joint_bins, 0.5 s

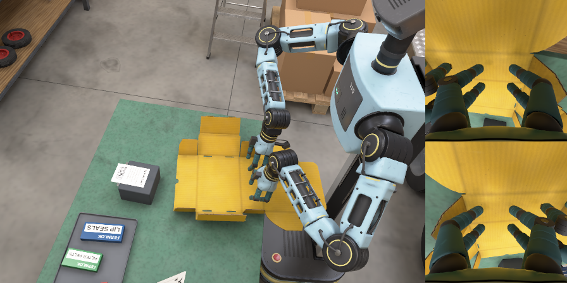R joints 73 18 -108 113 52 -71 10, 343 27 49, 20 13 -97, -9 99 12, 41, tips 18 -29 131, 19 29 131, -19 29 131, -19 -29 131. L joints 19 52 -57 132 34 -83 -21, 335 144 48, 21 -11 -97, -4 99 -12, 40, tips 19 28 131, 19 -28 131, -19 -28 131, -19 28 131. Torso joints 799. Base. Camera 511 811 1135, -1 -62 -78, -100 -6 6

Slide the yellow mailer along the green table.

125 128 125 126 124 131 128 94 128 128 128 128 128 128 128 128 128 128 128 128 126 128 126 124 125 133 127 93 128 128 128 128 128 128 128 128 128 128 128 128 128 128 128 128
